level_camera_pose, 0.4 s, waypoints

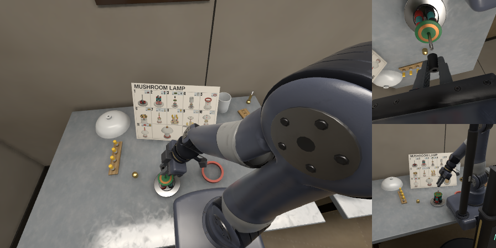R -83 572 224, -52 85 -6, 12 0 -99, 18. Base. Head -7 53. Camera 749, 0 80 60, 100 0 0
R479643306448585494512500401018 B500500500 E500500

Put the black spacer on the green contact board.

R479645306448585494512500401000
